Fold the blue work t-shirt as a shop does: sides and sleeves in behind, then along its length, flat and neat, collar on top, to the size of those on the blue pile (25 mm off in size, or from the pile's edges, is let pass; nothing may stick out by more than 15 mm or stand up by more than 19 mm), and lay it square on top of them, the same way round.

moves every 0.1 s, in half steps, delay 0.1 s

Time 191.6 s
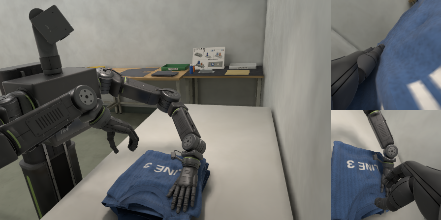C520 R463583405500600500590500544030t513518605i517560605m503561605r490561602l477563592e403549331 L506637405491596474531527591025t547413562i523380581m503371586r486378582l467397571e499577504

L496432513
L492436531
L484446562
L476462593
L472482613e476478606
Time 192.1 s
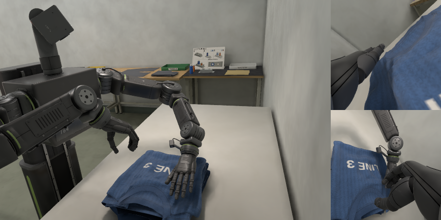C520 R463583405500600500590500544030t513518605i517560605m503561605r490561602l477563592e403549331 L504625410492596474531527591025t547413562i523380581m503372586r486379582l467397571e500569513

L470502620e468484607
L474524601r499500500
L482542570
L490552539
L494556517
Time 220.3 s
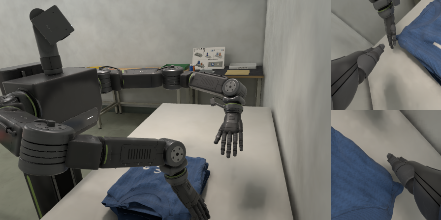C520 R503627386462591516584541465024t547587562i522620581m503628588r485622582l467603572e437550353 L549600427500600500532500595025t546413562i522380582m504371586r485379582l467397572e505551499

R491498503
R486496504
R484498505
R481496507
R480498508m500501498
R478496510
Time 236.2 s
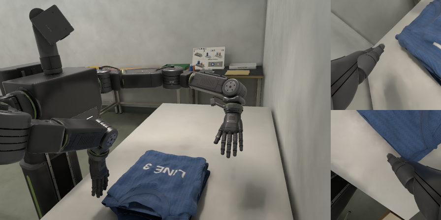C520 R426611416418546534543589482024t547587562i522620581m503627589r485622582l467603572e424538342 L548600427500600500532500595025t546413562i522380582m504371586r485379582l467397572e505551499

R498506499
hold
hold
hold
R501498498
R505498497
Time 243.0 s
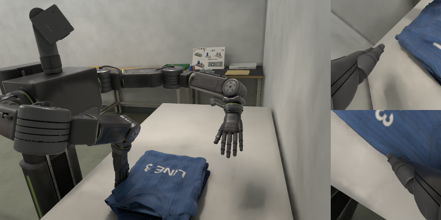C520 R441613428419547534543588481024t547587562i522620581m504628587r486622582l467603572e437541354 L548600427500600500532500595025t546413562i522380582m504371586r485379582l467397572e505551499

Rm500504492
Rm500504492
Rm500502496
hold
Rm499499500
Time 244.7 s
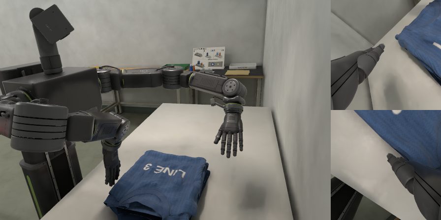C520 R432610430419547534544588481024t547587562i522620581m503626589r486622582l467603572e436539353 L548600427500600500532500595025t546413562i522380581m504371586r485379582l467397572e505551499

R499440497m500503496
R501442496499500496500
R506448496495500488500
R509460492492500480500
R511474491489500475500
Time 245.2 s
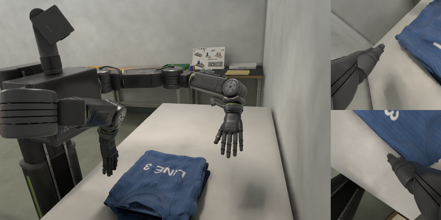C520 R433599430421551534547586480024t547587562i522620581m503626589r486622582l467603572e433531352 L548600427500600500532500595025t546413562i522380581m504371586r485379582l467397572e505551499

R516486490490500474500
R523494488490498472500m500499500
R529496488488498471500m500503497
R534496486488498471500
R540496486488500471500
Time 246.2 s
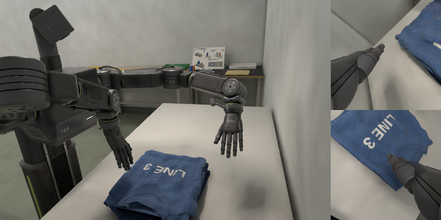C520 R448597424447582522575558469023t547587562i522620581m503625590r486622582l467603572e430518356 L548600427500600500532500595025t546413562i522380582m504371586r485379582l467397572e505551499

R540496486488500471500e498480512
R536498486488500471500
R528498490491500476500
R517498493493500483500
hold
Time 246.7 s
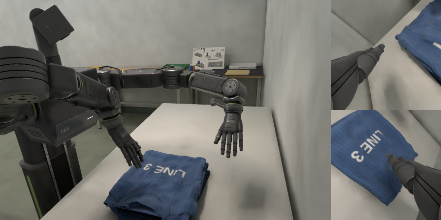C520 R455597422461591516584542465024t547587562i522620581m503626589r486622582l467603572e430514358 L548600427500600500532500595025t546413562i522380582m504371586r485379582l467397572e505551499

Rm500499500
Rm500503496
hold
hold
Ri499496505m500501500r501496505l502497504
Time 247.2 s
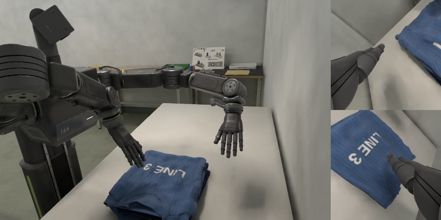C520 R456597421463592515585540465024t547587562i522620581m503626589r486622582l467603572e430514358 L548600427500600500532500595025t546413562i522380581m504371586r485379582l467397572e505551499

Ri498496505m500493507r502489511
Ri498496505m500490510r502489511l502497504
Ri498496505m500489509r502489509l501495505
Ri499496505r501492506
Ri499495505m500495503l501497503
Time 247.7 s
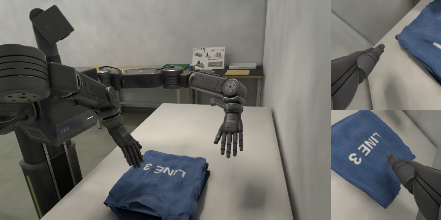C520 R456597421463592515585540465016t547587562i520615588m503615599r488609595l469598578e430514358 L548600427500600500532500595025t546413562i522380582m504371586r485379582l467397572e505551499

Ri500492506m500495503r500495503
Rt499500501i500492506m500494503
Ri500493505m500495502
Ri499495504m500496501r500497501
Ri499495504m500496501
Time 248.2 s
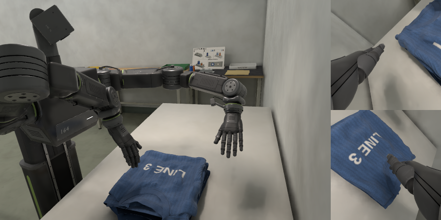C520 R456597421463592515585540465006t546587563i519604597m503607603r488602599l470596580e430514358 L548600427500600500532500595025t546413562i522380582m504371586r485379582l467397572e505551499

Ri499493504m500495501r500497501
Ri500493504m500495501r501497501
Ri500496502m500495501r501496501
R500500500m500495501
R508500494m500495501
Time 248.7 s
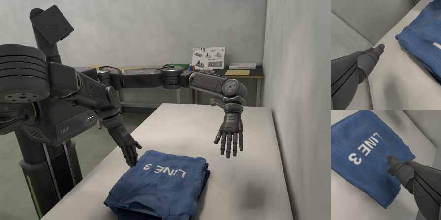C520 R456597421463592515585540465000t546587563i518595602m503599605r489596600l470596580e430514358 L548600427500600500532500595025t546413562i522380582m504371586r485379582l467397572e505551499

R518502489m500495500
R528502484
R538504481501500498500
R543504478
R547506477499500497500
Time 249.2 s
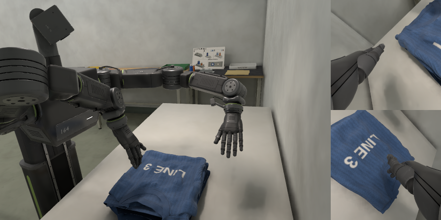C520 R461598419463592515585540465000t546587563i518595602m504594605r489596600l470596580e430515357 L548600427500600500532500595025t546413562i522380581m504371586r485379582l467397572e505551499

R550506474499500497500
R553508473499500496500
R558510470499500496500e507514498
R560510469
R565512468
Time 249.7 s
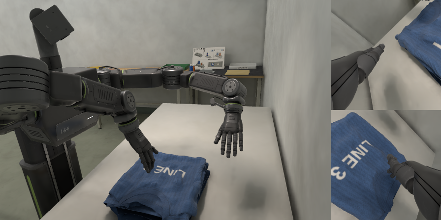C520 R471600414464592515585539465000t546587563i518595602m504594605r489596600l470596580e431518356 L548600427500600500532500595025t546413562i522380581m504371586r485379582l467397572e505551499

R567512469499500496500
R567514467497500495500
R570516466
R570516466497500495500
R572516464
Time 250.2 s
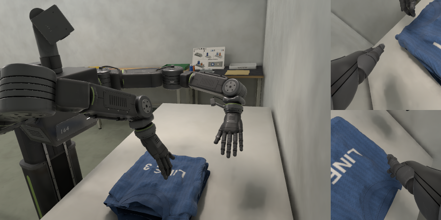C520 R487603407466593514586537465000t546587563i518595602m504594605r489596600l470596580e434523356 L548600427500600500532500595025t546413562i522380582m504371586r485379582l467397572e505551499

R574516465499500496500
R577518464499500496500
R576520466
R572522466497500495500
R562526470
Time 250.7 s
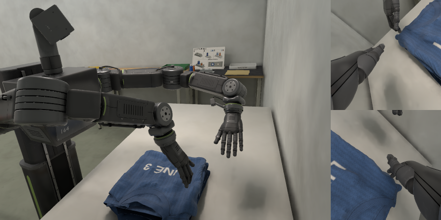C520 R500606401467593514587536465000t546587563i518595602m504594605r489596600l470596580e437529358 L549600427500600500532500595025t546413562i522380582m504371586r485379582l467397572e505551499

R552530477497500495500
R540540481e521534519
R530550486499500496500
R518556489499500496500e516548509
R510558495e510552503
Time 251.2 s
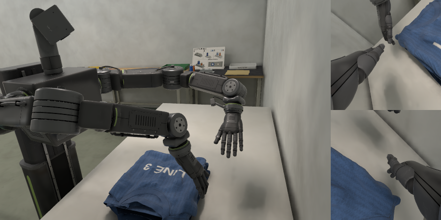C520 R510615396469594513587533464000t546587563i518595602m504594605r489596600l470596580e442537362 L549600427500600500532500595025t546413562i522380581m504371586r485379582l467397572e505551499

R503554497499500496500e508552501
R498550499
R496546501
R493540502
R493528502
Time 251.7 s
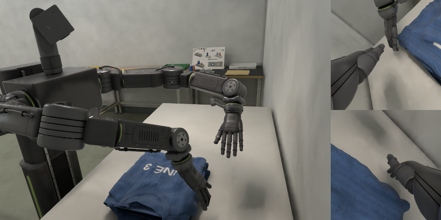C520 R511624396471595512588532464000t546587563i518595602m504594605r489596600l470596580e443544362 L549600427500600500532500595025t546413562i522380582m504371586r485379582l467397572e505551499

hold
R496504499
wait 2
R494498500
R491498501
R487498502
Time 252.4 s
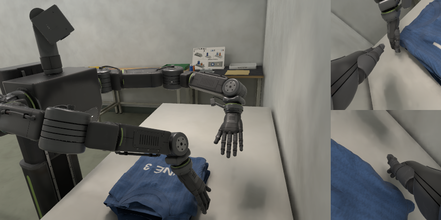C520 R510627396471595512588532464000t546587563i518595602m504594605r489596600l470596580e443546362 L549600427500600500532500595025t546413562i522380581m504371586r485379582l467397572e505551499

R482498503
R480498504
R478498503e495508490
R477498505498500499500e490508486
R477496505e488514484
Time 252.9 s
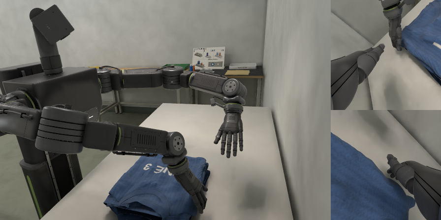C520 R508627397471595512588531464000t546587563i518595602m504594605r489596600l470596580e442545361 L549600427500600500532500595025t546413562i522380581m504371586r485379582l467397572e505551499

R477494505
R477492507
R477490507
R477490507
R477492507
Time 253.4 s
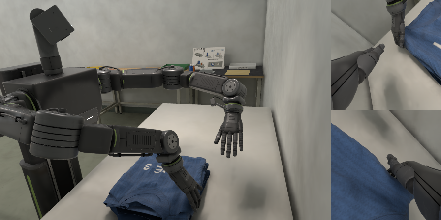C520 R503626398471595512588531464000t546587563i518595602m504594604r489596600l470596580e440545357 L549600427500600500532500595025t546413562i522380582m504371586r485379582l467397572e505551499

R477494505
R479494506
R479496506500502500500
R482496505
R484498503
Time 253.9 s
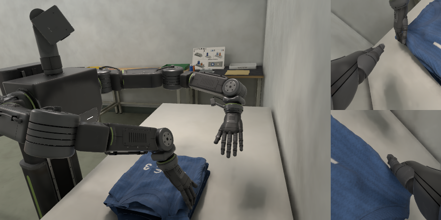C520 R500625399471595512588531464000t546587563i518595602m504594604r489596600l470596580e439544356 L549600427500600500532500595025t546413562i522380582m504371586r485379582l467397572e505551499

R489498503
R493498502
hold
hold
R504498499
R513500498
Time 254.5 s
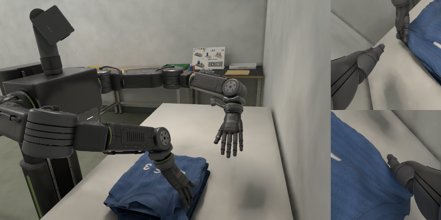C520 R498624400471595512588531463000t546587563i518595602m504594604r489596600l470596580e439544356 L549600427500600500532500595025t546413562i522380582m504371586r485379582l467397572e505551499

R521500494
R526500492
R527500488
R528502484
R528502478
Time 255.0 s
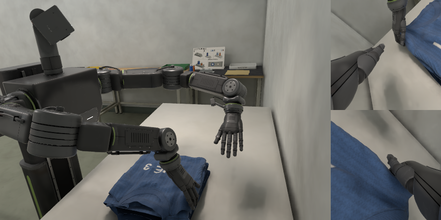C520 R504625398471595512588531463000t546587563i518595602m504594604r489596600l470596580e440545358 L549600427500600500532500595025t546413562i522380582m504371586r485379582l467397572e505551499

R526502471
R522502465
R512500470
R504500482
hold
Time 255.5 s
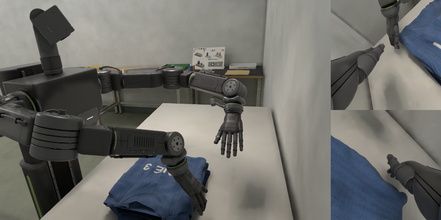C520 R508625393471595512588531463000t546587563i518595602m504594604r489596600l470596580e440547357 L549600427500600500532500595025t546413562i522380581m504371586r485379582l467397572e505551499

hold
R497500495
R499500491
R498500487
R499500485
R497502482
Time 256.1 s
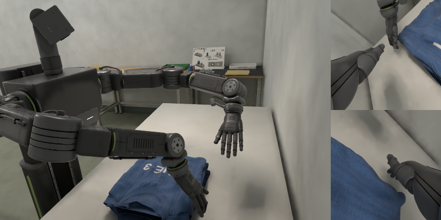C520 R508625391471595512588531463000t546587563i518595602m504594604r489596600l470596580e440547357 L549600427500600500532500595025t546413562i522380582m504371586r485379582l467397572e505551499

R495502482
R494502479
R492502479
R490502480
R487502481
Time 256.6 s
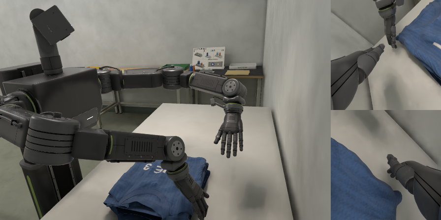C520 R508626388471595512588531463000t546587563i518595602m504594604r489596600l470596580e439547355 L549600427500600500532500595025t546413562i522380581m504371586r485379582l467397572e505551499

R483502480
R481502479
R480502479
R481500481
R480500485
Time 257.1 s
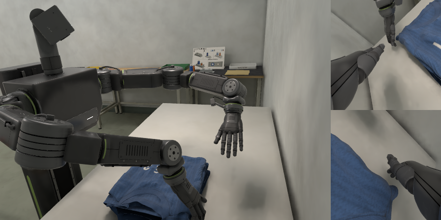C520 R505627384471595512588531463000t546587563i518595602m504594604r489596600l470596580e435547352 L548600427500600500532500595025t546413562i522380582m504371586r485379582l467397572e505551499

R477498493
R475498500
R470496507
R472496510
R474496510
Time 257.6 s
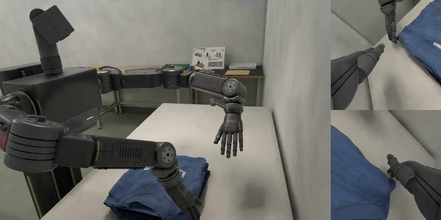C520 R501627383472595512588531463000t546587563i518595602m504594604r489596600l470596580e433546349 L548600427500600500532500595025t546413562i522380581m504371586r485379582l467397572e505551499

R475494511
R477494512
R478494510
R478496510
R480496508
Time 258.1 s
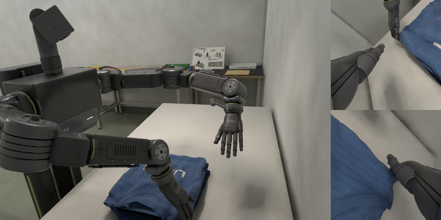C520 R496626385472595512588531463000t546587563i518595602m504594604r489596600l470596580e431545348 L548600427500600500532500595025t546413562i522380582m504371586r485379582l467397572e505551499

R482496509
R485496508
R486496506
hold
R493498502
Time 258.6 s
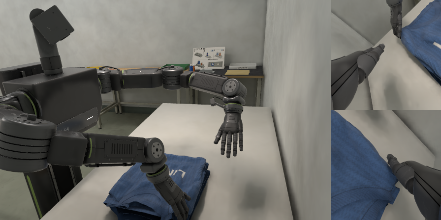C520 R493625386472595512588531463000t546587563i518595602m504594604r489596600l470596580e430544347 L548600427500600500532500595025t546413562i522380581m504371586r485379582l467397572e505551499

hold
hold
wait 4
R505498497
R512498495
R519498493
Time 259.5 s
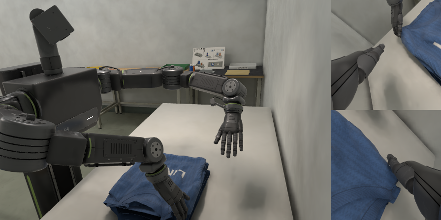C520 R493625386471595512588531463000t546587563i518595602m504594604r489596600l470596580e430544347 L548600427500600500532500595025t546413562i522380581m504371586r485379582l467397572e505551499

R521500492
R525500489
R527500488501498498500
R530498485
R533496483
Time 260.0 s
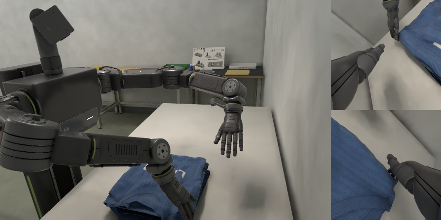C520 R498625385471595512588531464000t546587563i518595602m504594604r489596600l470596580e432545348 L548600427500600500532500595025t546413562i522380582m504371586r485379582l467397572e505551499

R534490479
R529488482
hold
R508494494
hold
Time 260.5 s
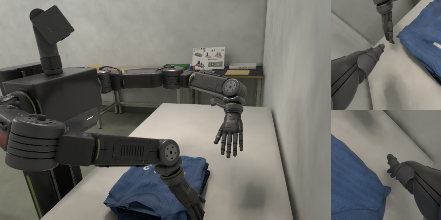C520 R504624381472595512588531464000t546587563i518595602m504594604r489596600l470596580e434546350 L549600427500600500532500595025t546413562i522380582m504371586r485379582l467397572e505551499

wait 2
R501488498
R504476495
R507462492
R507452490
R505444491
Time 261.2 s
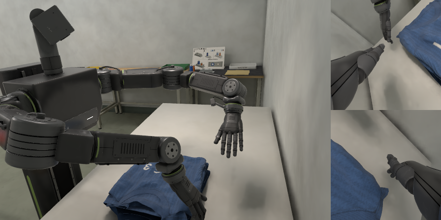C520 R505621381472595512588531464000t546587563i518595602m504594604r489596600l470596580e434545350 L549600427500600500532500595025t546413562i522380581m504371586r485379582l467397572e505551499

R504436493
R502434494
R499434496
R499434496
R499438497
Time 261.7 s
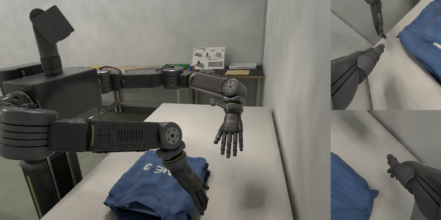C520 R506610379472595512588530464000t546587563i518595602m504594604r489596600l470596580e432539349 L548600427500600500532500595025t546413562i522380581m504371586r485379582l467397572e505551499

R499446497
R498454499499502502500
R498468499
hold
R497494501500500500500
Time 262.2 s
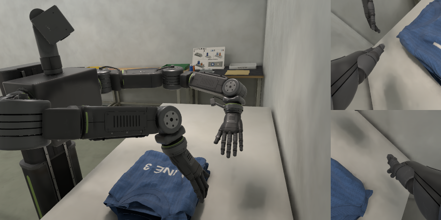C520 R507600379472595512588531463000t546587563i518595602m504594604r489596600l470596580e431535349 L548600427500600500532500595025t546413562i522380582m504371586r485379582l467397572e505551499

hold
hold
hold
R489498507
R481496515
R471494524
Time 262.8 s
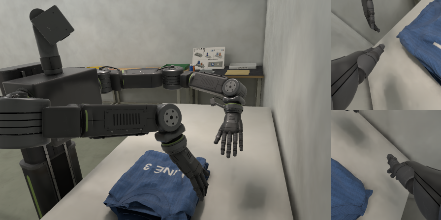C520 R506599379472595512588531463000t546587563i518595602m504594604r489596600l470596580e431534349 L549600427500600500532500595025t546413562i522380581m504371586r485379582l467397572e505551499

R464492533
R458490539
R455490542
R454490544
R457492543e494482500
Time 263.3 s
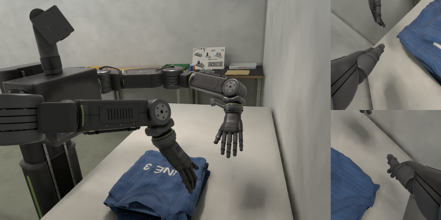C520 R499598386472595512588530463000t546587563i518595602m504594604r489596600l470596580e429532348 L548600427500600500532500595025t546413562i522380582m504371586r485379582l467397572e505551499

R463492536
R469494530
R479494520
hold
hold
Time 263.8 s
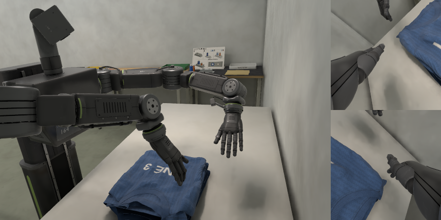C520 R493597392472595512588531463000t546587563i518595602m504594604r489596600l470596580e428529348 L548600427500600500532500595025t546413562i522380582m504371586r485379582l467397572e505551499

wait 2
R490500511502500501500
R483500526501500503500
R473500544503500505500
R465500556503498505500e514480521
R457502568504498506500e517470531
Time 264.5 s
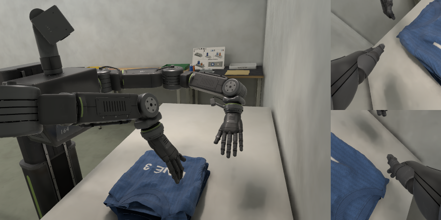C520 R491597396471595512588532464000t546587563i518595602m504594604r489596600l470596580e429529349 L548600427500600500532500595025t546413562i522380582m504371586r485379582l467397572e505551499

R453502575504500508500e521468534
R452502579504500508500
R451502581504500508500
R452502577504500508500
R456502572504500508500
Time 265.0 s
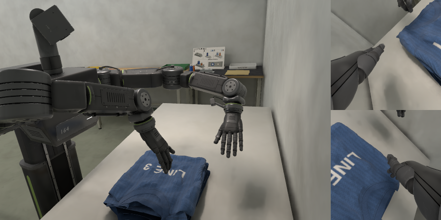C520 R483597410466593514586536465000t546587563i518595602m504594604r489596600l470596580e433524355 L548600427500600500532500595025t546413562i522380582m504371586r485379582l467397572e505551499

R461500561502500507500
R470500549e517486531
R477500533e511484525
R486500517501500503500e504488514
hold
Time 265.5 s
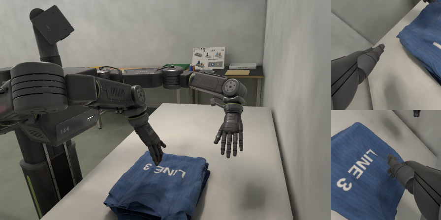C520 R476598422463592515585540465000t546587563i518595602m504594604r489596600l470596580e437522361 L549600427500600500532500595025t546413562i522380581m504371586r485379582l467397572e505551499

hold
R498498499
hold
R496498501
R487498502
R474498502
